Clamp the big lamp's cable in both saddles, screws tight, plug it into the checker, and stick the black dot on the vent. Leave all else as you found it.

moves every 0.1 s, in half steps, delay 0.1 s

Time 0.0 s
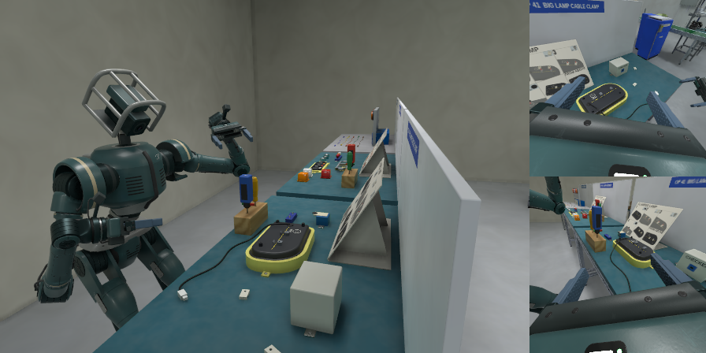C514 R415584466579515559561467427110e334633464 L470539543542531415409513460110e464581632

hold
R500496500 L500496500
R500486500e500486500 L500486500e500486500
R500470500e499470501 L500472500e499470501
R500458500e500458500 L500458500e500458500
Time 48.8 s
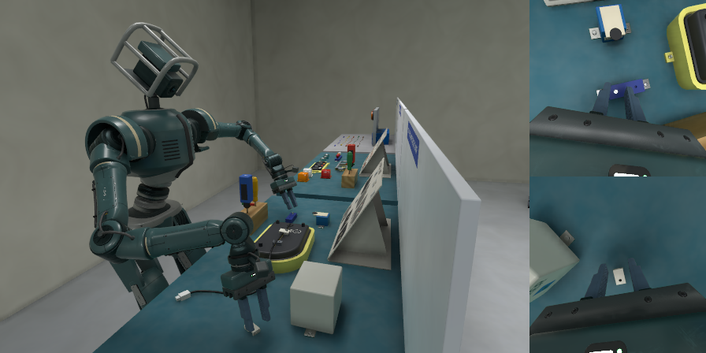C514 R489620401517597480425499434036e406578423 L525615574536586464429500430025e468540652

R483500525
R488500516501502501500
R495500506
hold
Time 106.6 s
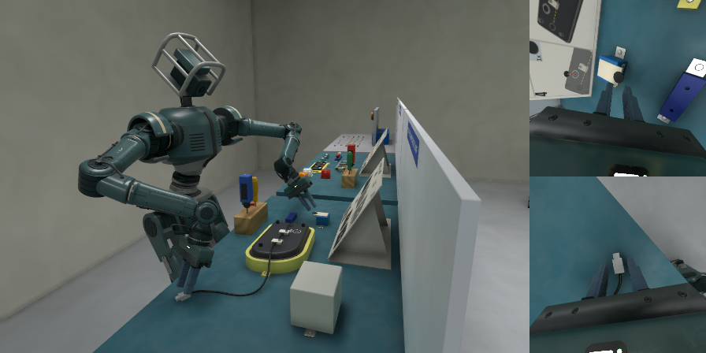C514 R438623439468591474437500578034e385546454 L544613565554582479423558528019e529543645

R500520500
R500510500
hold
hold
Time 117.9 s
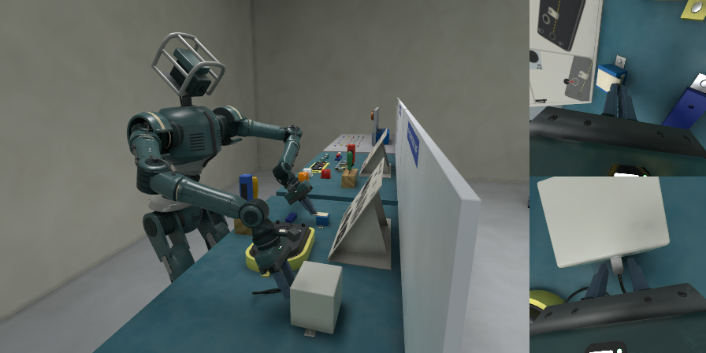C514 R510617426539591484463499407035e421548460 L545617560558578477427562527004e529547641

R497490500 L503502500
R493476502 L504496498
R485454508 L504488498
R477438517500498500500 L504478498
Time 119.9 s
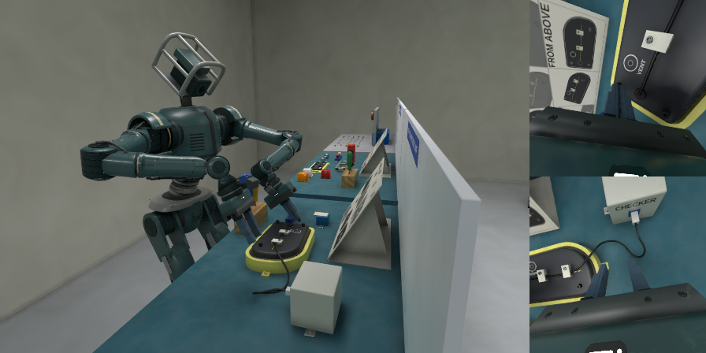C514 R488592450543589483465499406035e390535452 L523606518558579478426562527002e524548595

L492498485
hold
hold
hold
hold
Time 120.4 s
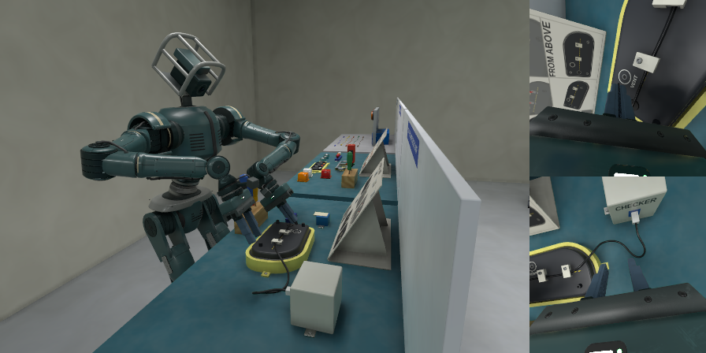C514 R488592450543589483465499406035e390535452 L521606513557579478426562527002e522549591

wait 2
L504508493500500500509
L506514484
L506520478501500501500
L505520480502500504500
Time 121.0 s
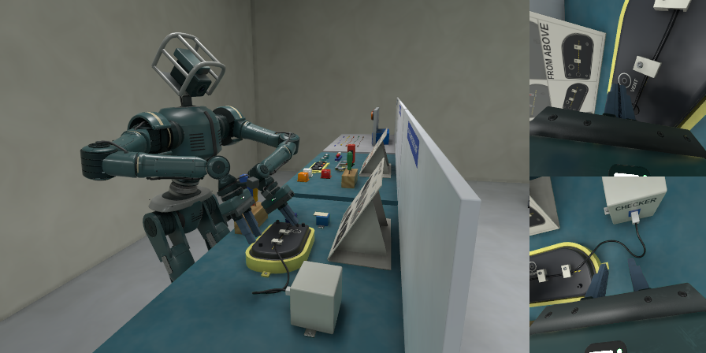C514 R488592450543589483465499406035e390535452 L522608511557579478426562527002e521549590

L499518489502500507500
L494514497503500511500
L496508502505500513500
L499508501505500513500
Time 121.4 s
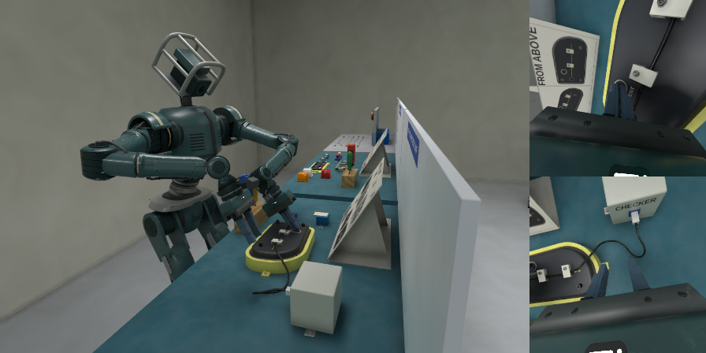C514 R488592450543589483465499406035e390535452 L521611509552583480422555529002e520551588

L500504500506500517500
L497502500508500524500
L497502500510500525500
L497502500510500525500
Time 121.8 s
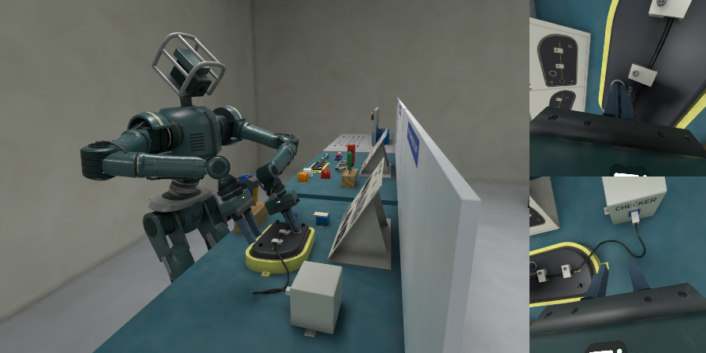C514 R488592450543589483465499406035e390535452 L521611509539591485415541531002e520551589

L499504501508500524500
L499504501508502524509
L500504500510502525500
L500504500511500526509
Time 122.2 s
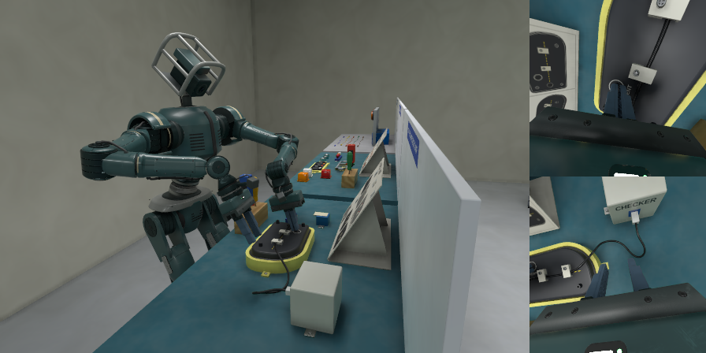C514 R488592450543589483465499406035e390535452 L521612509524596490410526534003e520551588

L500504500508500524500
L500506500507500519500
L500506500508500518500
L500508500508500518509
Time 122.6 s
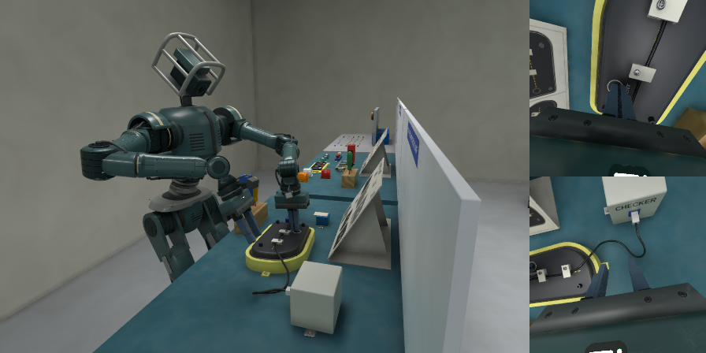C514 R488592450543589483465499406035e390535452 L521612509506600497407507535003e518551586

L500512500506500514500
L500514500
L501512501501500501509
R501500499
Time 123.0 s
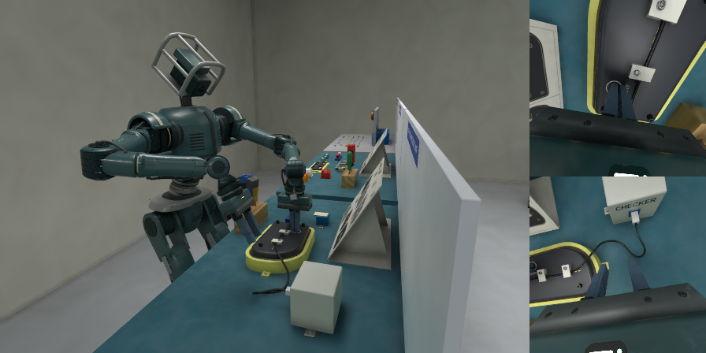C514 R488592450543589483465499406035e390535452 L520612509500600499406500535004e517551584

hold
L503510500
L503510500500500500511
L501508501
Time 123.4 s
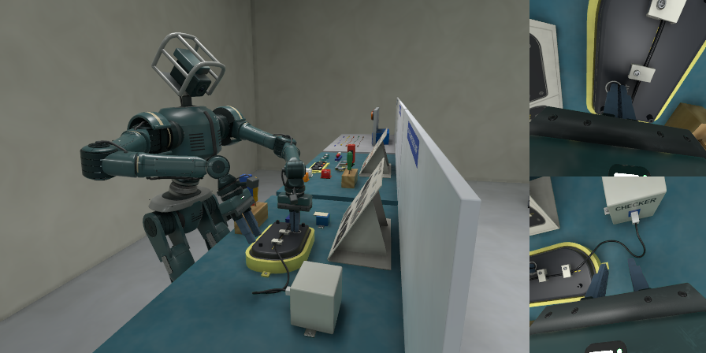C514 R488592450543589483465499406035e390535452 L520613509499600500406499535007e517551584

L504510501500498497500
L504510501
L501510501
hold
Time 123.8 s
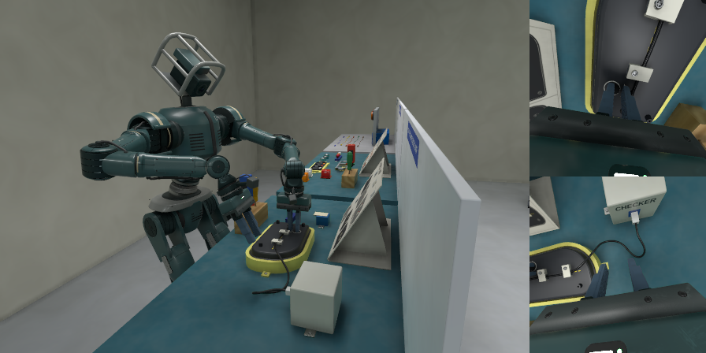C514 R488592450543589483465499406035e390535452 L520613509499600499406500535014e517552584

L503508503
L504502501
L504496501
L510490498
L513490495500500500486
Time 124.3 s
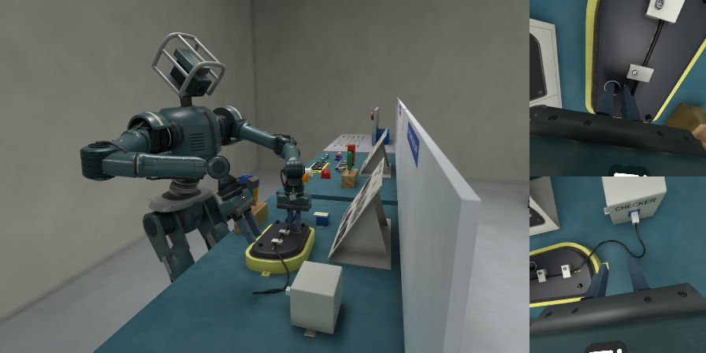C514 R488592450543589484465499406035e390535452 L520612509499600500406500535015e517551584

L508496497
L504504498
L503510500
L500512500
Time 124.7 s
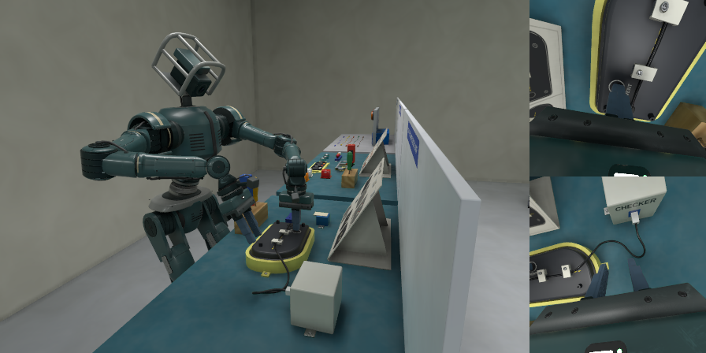C514 R488592450543589483465499406035e390535452 L522611509499600500406500535000e517551584

L500512500
L500510500
hold
hold
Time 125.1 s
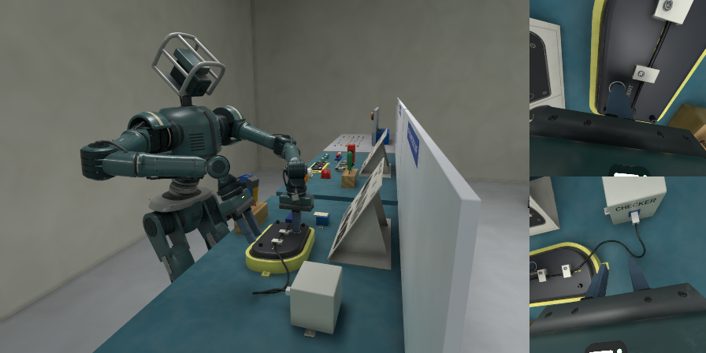C514 R488592450543589483465499406035e390535453 L522613509500600499406500535000e517551583

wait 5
L500500500
L500488500
L500464506
L502442513499498499540
L507440531496492499540
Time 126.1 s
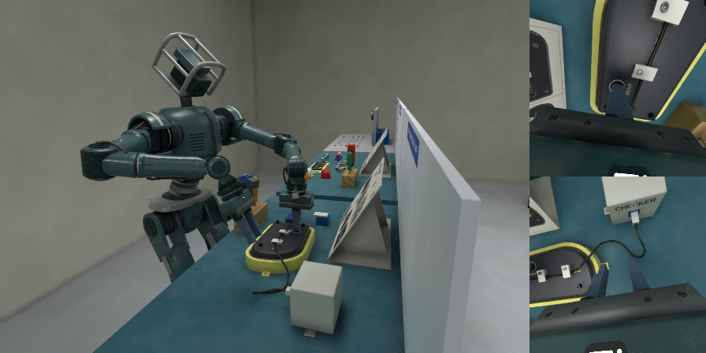C514 R488592450543589484465499406035e390535452 L522608509500600500406500535000e519548585

L508450551494488500540
L513458569493484499540
L514462580493482499533
L514462586490482499500
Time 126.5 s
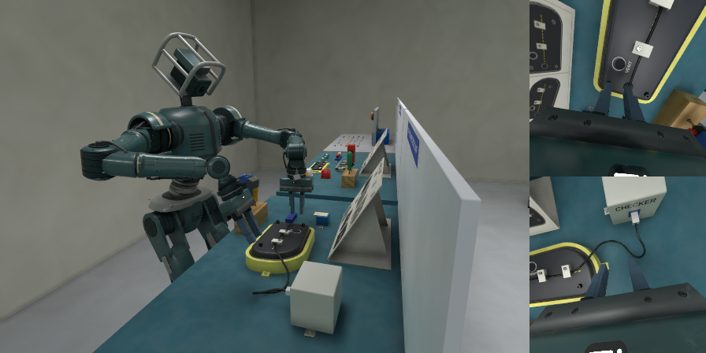C514 R488592450543589484465499406035e390535452 L524597521501600495403503526031e527545602

L515462584490482499500
L514464577493484499500
L510470566494486500500
L508480548497488500500
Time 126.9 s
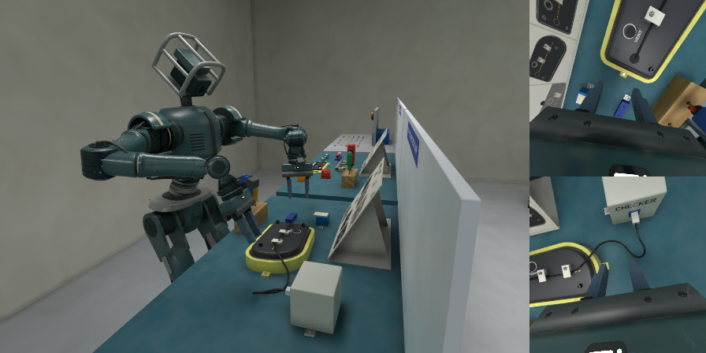C514 R488592450543589484465499406035e390535452 L527589538503599488401505513051e531544621

L506488529497492500500
L502494513
hold
hold
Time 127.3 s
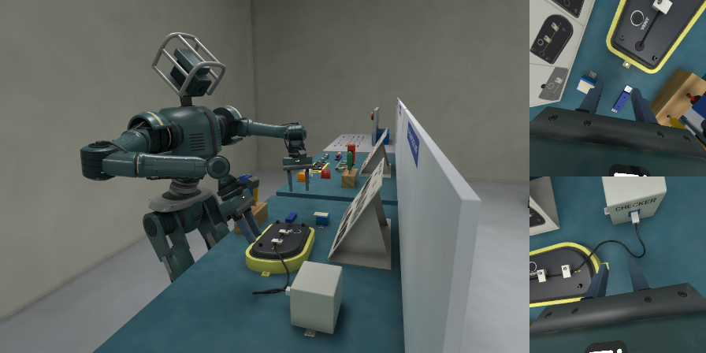C514 R488592450543589484465499406035e390535452 L528587544504599486400505508051e532543625

hold
hold
hold
hold
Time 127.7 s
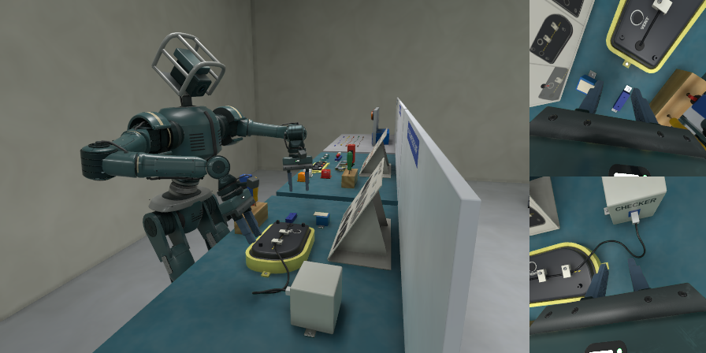C514 R488592450543589483465499406035e390535452 L528587544504599486400505508051e532543625

hold
hold
hold
hold
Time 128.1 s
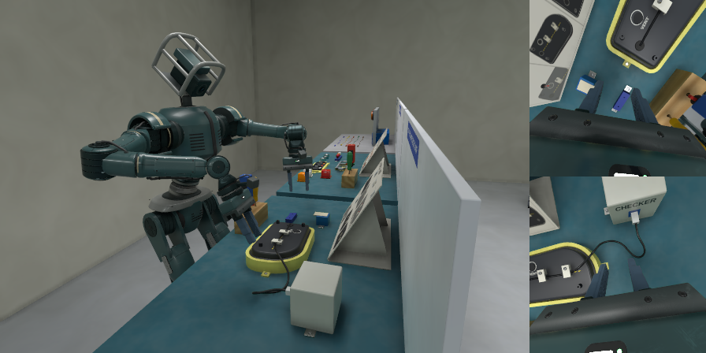C514 R488592450543589483465499406035e390535452 L528587544504599486400505508051e532543625

done
